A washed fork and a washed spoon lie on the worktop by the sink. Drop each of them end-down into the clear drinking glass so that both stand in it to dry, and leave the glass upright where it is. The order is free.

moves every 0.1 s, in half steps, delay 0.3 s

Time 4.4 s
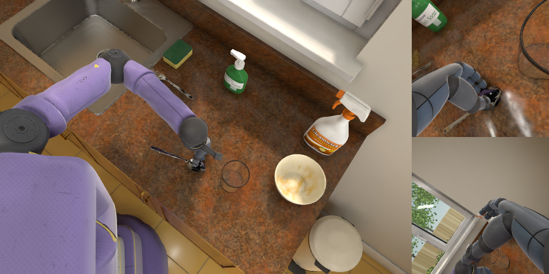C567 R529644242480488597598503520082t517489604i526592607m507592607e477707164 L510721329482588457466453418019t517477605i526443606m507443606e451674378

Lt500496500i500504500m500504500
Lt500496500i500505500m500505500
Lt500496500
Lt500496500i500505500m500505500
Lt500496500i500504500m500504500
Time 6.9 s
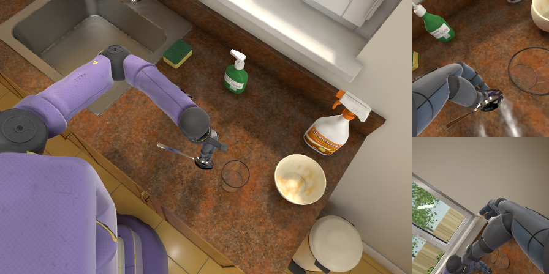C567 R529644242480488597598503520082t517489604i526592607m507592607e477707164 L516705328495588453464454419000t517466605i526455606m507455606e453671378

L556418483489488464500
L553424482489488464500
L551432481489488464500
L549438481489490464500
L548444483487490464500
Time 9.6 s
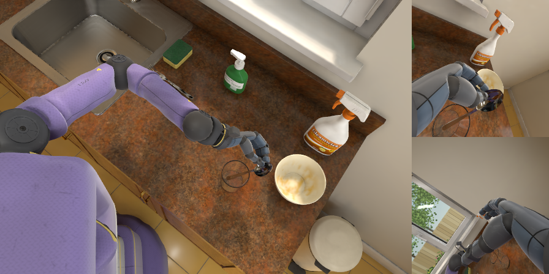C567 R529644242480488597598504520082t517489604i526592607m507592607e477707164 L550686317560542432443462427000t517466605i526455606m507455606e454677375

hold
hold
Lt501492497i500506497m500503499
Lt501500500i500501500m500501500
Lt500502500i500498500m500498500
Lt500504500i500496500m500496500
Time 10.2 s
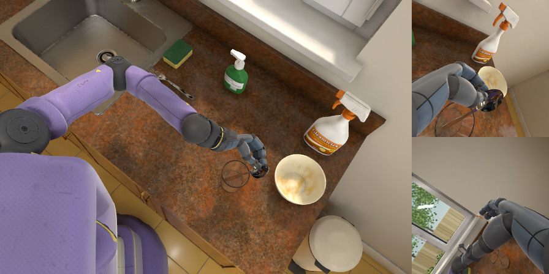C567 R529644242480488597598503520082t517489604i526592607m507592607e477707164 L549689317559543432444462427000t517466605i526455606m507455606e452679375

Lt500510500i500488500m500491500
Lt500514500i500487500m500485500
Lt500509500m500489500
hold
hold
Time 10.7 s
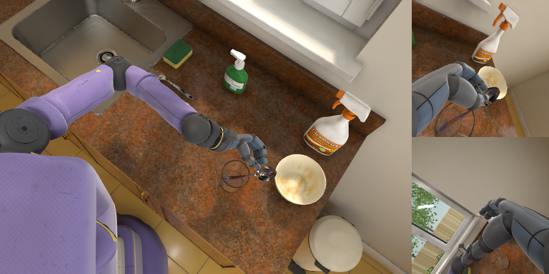C567 R529644242480488597598503520082t517489604i526592607m507592607e477707164 L549689317559543432444462427010t517473605i526448606m507448606e452679375

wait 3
L496496499
L494496500
L486492504
L474484508
L454478522504500501500
L432476544512502508500
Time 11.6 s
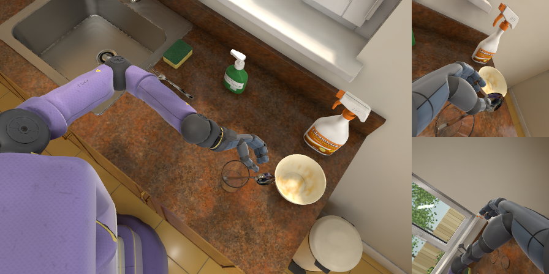C567 R529644242480488597598503520082t517489604i526592607m507592607e477707164 L549689317559543432444462427025t517480605i526440606m507440606e452678375

L422480562520504515500
L425484571526506517500
L430492575527506520500
L433498578527506520500
L437502580529508520500
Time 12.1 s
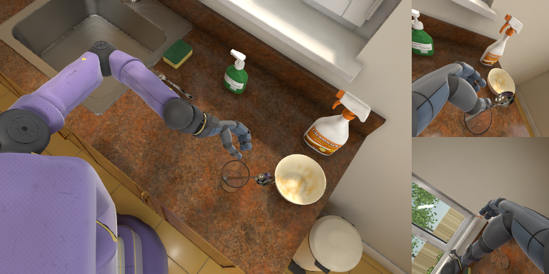C567 R529644242480488597598503520082t517489604i526592607m507592607e477707164 L535685326556551435445464424025t517480605i526440606m507440606e441671383

L438506582529506520500
L440508583529506520500
L440512583527506520500
L442516584527506520500
L444520582529506520500
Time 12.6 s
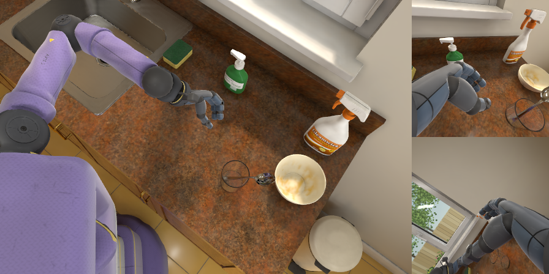C567 R529644242480488597598503520082t517489604i526592607m507592607e477707164 L517686348541576449446475420025t517480605i526440606m507440606e422657391

L448522584529506520500
L448526584529506520500
L449530582527506520500
L449536580527506520500
L454542577530506519500e484494497
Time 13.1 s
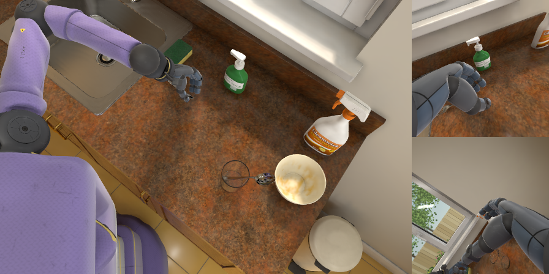C567 R529644242480488597598503520082t517489604i526592607m507592607e477707164 L503691369524591467445485418025t517480605i526440606m507440606e406647391

L458552572530504519500
L466556556524504517500
L478554533517504512500
L489536513509502505500
L495514502504500501500
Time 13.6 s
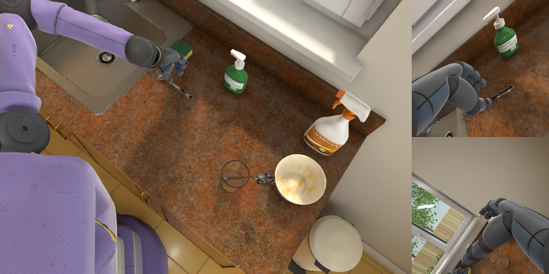C567 R529644242480488597598503520082t517489604i526592607m507592607e476707164 L488703394503600494442497418025t517480605i526440606m507440606e399642390

hold
hold
hold
hold
hold
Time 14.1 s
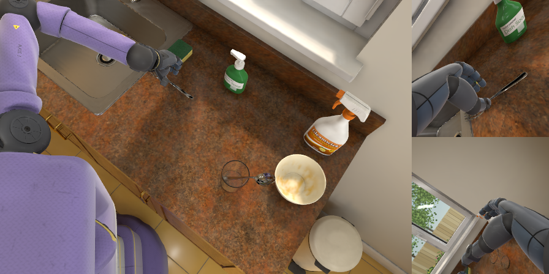C567 R529644242480488597598504520082t517489604i526592607m507592607e476707164 L485711400497600502441500419025t517480605i526440606m507440606e401643390

L499496496
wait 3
L499516497
L499536497
L499546497
L496542499
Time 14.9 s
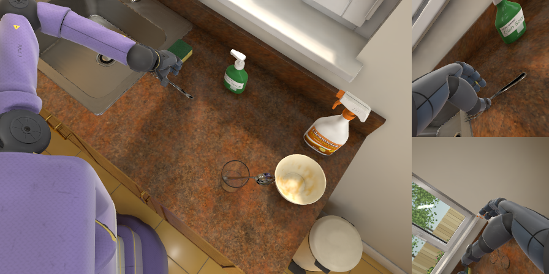C567 R529644242480488597598503520082t517489604i526592607m507592607e476707164 L485711399497600502441500419025t517480605i526440606m507440606e401643390

L496532499
L497522497
L499510497
hold
hold
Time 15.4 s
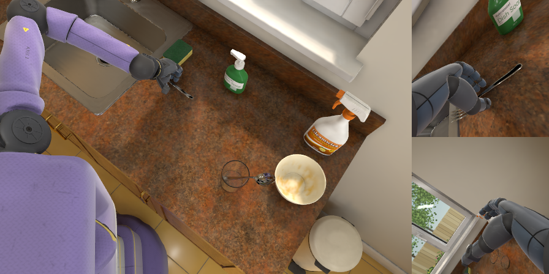C567 R529644242480488597598504520082t517489604i526592607m507592607e476707164 L485722399497600502441500419025t517480605i526440606m507440606e404646391

hold
L499504497t500496501i500504501m500504501
R498498499 L499500497
Lt500495500i500504500m500504500
L497500497t500493500i500506500m500506500
Lt500493500i500506500m500506500
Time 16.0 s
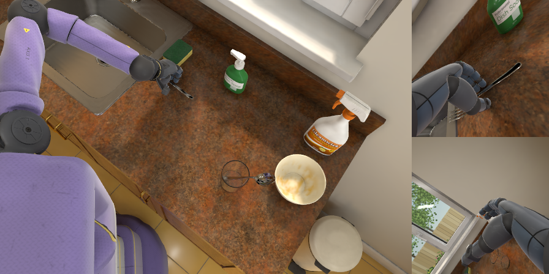C567 R529644242480488597598503520082t517489604i526592607m507592607e476707164 L485723399498600502441501419025t517480605i526440606m507440606e404647391

Li500505500m500505500
Lt501492499i500506500m500506500
Lt501491499i500506500m500506500
Lt501491499i500506500m500506500
Lt500496499i500503499m500503499
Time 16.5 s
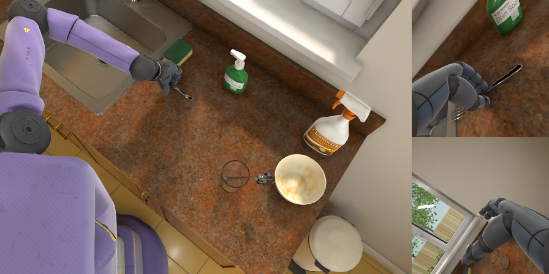C567 R529644242480488597598503520082t517489604i526592607m507592607e476707164 L485722399498600502441500419012t516476607i526448607m507448607e404647391

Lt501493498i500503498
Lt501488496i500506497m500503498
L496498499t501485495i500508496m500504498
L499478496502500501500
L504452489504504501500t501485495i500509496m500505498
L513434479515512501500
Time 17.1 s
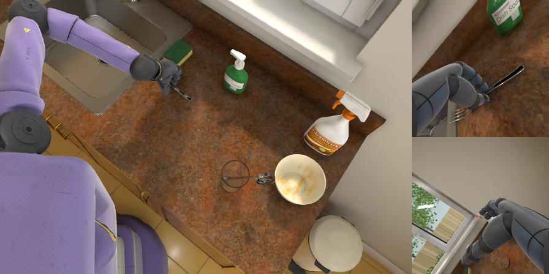C567 R529644242480488597598503520082t517489604i526592607m507592607e476707164 L486722399498600502441500419004t517472606i526453607m507453607e404647391

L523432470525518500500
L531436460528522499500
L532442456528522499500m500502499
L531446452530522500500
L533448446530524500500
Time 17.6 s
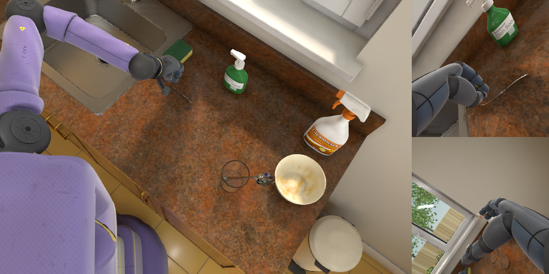C567 R529644242480488597598503520082t517489604i526592607m507592607e476707164 L489711395497599512435508424000t517464604i526456605m507456605e404646391

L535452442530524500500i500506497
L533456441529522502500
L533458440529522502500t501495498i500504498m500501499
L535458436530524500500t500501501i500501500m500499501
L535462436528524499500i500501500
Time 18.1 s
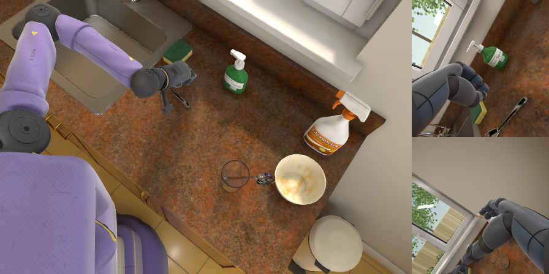C567 R529644242480488597598503520082t517489604i526592607m507592607e476707164 L497698384502593536422524442000t517463604i526456605m507456605e413653392

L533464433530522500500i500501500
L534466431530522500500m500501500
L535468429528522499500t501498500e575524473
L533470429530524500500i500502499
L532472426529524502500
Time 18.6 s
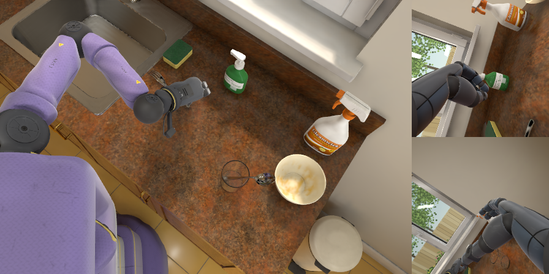C567 R529644242480488597598503520082t517489604i526592607m507592607e476707164 L508686367513579560411536472000t517465605i526455606m507455606e430664389

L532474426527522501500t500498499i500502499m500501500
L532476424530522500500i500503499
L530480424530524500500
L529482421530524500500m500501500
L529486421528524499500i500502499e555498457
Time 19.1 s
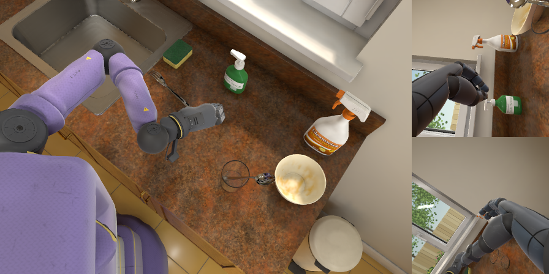C567 R529644242480488597598503520082t517489604i526592607m507592607e476707164 L518679347527560575408539501000t517465605i526456606m507456606e449670380

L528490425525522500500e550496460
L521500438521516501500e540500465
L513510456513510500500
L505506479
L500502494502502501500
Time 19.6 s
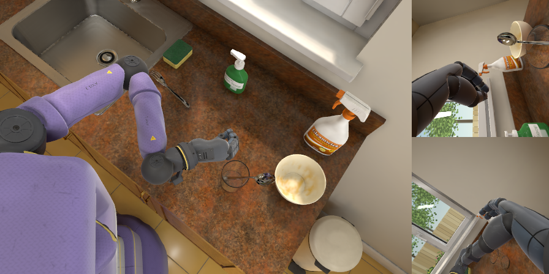C567 R529644242480488597598503520082t517489604i526592607m507592607e476707164 L528674327544539581412535531000t517465605i526456606m507456606e464671369

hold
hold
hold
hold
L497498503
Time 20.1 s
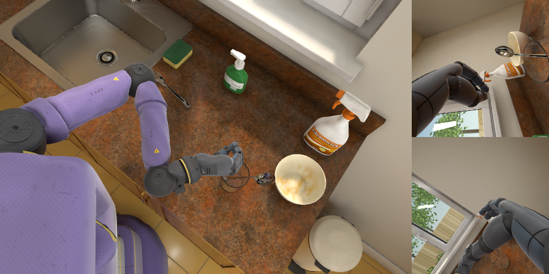C567 R529644242480488597598503520082t517489604i526592607m507592607e476707164 L530676321548534581413532538000t517465605i526456606m507456606e467672365

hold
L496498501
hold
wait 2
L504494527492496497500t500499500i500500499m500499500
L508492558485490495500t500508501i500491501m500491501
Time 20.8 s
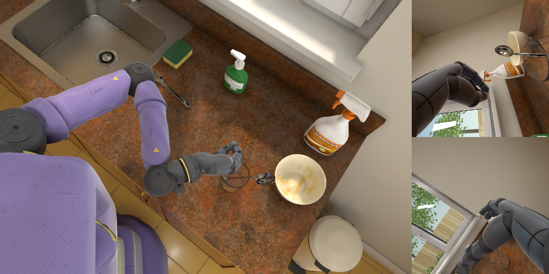C567 R529644242480488597598503520082t517489604i526592607m507592607e476707164 L530676321548534581413532537000t517465605i526456606m507456606e467672366

L507490585477486492500t500516501i500482501m500483501
L504490599473484493500t500519500i500481500m500481500e441482554
L495494606471484492500
L485496607472482490500
L471502602472482490500t500503500
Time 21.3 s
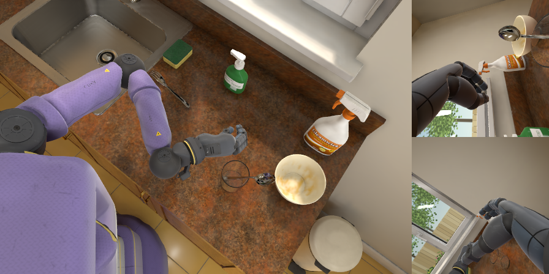C567 R529644242480488597598503520082t517489604i526592607m507592607e476707164 L531675335543543579412540526014t517474606i526445607m507445607e461671372

L461506601472482490500i500499500m500499500
L452512596471484492500
L444516591471484492500
L435520584471482492500
L429522577472482490500
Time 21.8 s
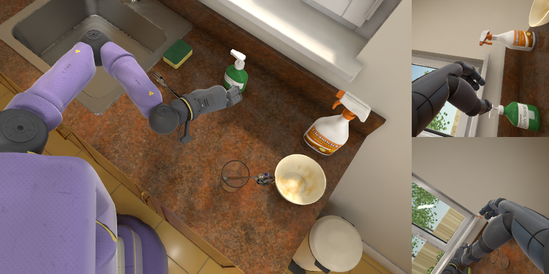C567 R529644242480488597598503520082t517489604i526592607m507592607e476707164 L525676363535560572414551499034t517485606i526435606m507435606e439666385

L425526571472482490500
L422530568471482492500
L418534561471482492500
L415538556471482492500e423446484
L415540551471482492500
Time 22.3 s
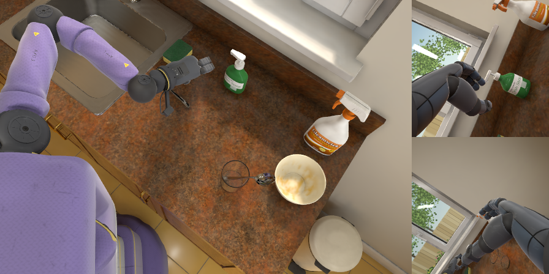C567 R529644242480488597598503520082t517489604i526592607m507592607e476707164 L508683383530574560420554474034t517485606i526435606m507435606e412652392

L416544547471482492500
L418552542471482492500
L423558535471482492500
L444554523479486493500
L466544512487492495500
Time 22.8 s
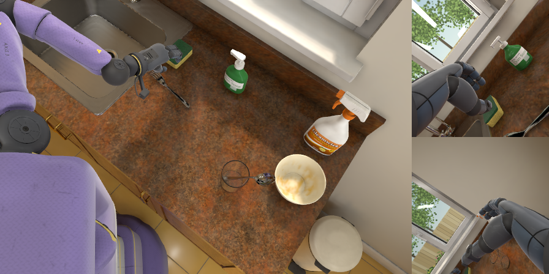C567 R529644242480488597598503520082t517489604i526592607m507592607e477707164 L484696399528587541432548445034t517485606i526435606m507435606e391637387

L486526504
hold
hold
hold
hold
